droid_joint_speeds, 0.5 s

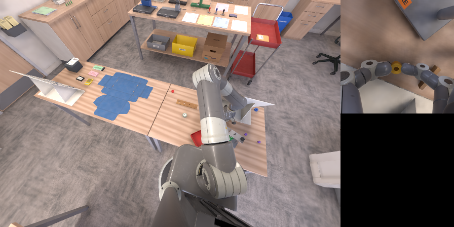R joints -27 73 -50 105 61 58 163, 538 -113 811, -6 1 -100, -44 90 4, 15, tips 0 -22 157, 30 122 159, 0 16 159, -30 121 160. Torso joints 871. Base. Camera 2 177 1721, 45 15 -88, 31 -95 0

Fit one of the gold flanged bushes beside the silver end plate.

[-0.13, -0.32, -0.23, 0.15, -0.37, 0.19, 0.06, 1.00, 0.000, 0.000, 0.002, 0.000, -0.023, 0.017, 0.000, 0.003, 0.004, 0.000, -0.024, 0.016, 0.000, 0.000, 0.000, 0.000]
